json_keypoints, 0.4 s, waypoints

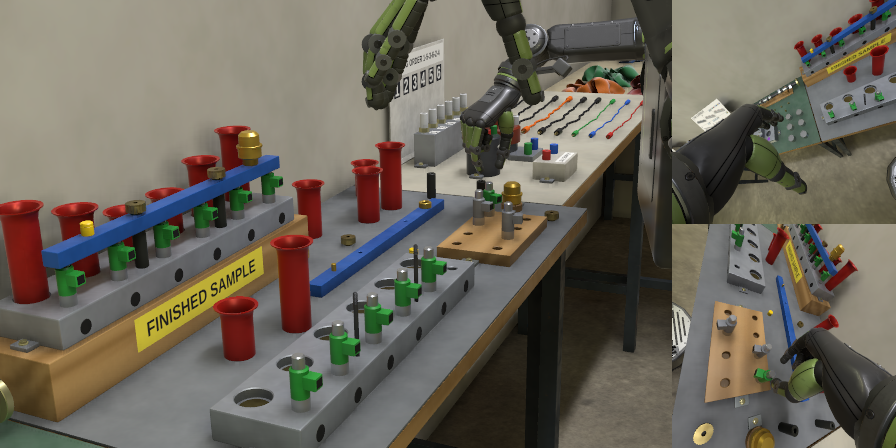R 322 -490 116, 0 1 -100, 72 69 0, 15, tips 15 25 124, 15 68 125, 6 44 74, -10 40 66, -21 39 60. L 280 381 397, 0 0 -100, -100 0 0, 96, tips 15 12 123, 21 -106 124, 4 -106 125, -13 -107 122, -28 -104 102. Base. Camera 197 1100 519, 24 -92 -30, -97 -24 -4
{"right": {"points": [322.0, -491.0, 236.1, 308.9, -502.1, 116.0, 334.3, -477.5, 116.2], "thumb": [14.8, 25.4, 124.0], "index": [15.1, 68.0, 125.3], "middle": [6.3, 43.5, 74.0], "ring": [-9.8, 40.2, 65.9], "little": [-21.0, 39.4, 59.8]}, "left": {"points": [280.2, 381.1, 516.6, 222.1, 381.1, 396.6, 338.1, 381.1, 396.5], "thumb": [15.1, 12.0, 123.1], "index": [21.1, -105.7, 124.2], "middle": [4.0, -106.2, 125.3], "ring": [-12.5, -106.9, 121.5], "little": [-28.1, -104.4, 102.2]}, "base": [0.0, 0.0, 0.000]}

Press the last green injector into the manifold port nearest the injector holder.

{"right": {"points": [322.1, -491.7, 207.4, 309.7, -502.2, 87.3, 333.8, -478.9, 87.4], "thumb": [14.9, 27.5, 124.0], "index": [15.0, 65.4, 125.3], "middle": [6.7, 42.8, 73.5], "ring": [-9.8, 40.2, 65.3], "little": [-20.8, 39.4, 60.0]}, "left": {"points": [280.4, 381.3, 516.5, 222.1, 381.2, 396.6, 338.1, 381.2, 396.4]}, "base": [0.0, -0.1, 0.000]}
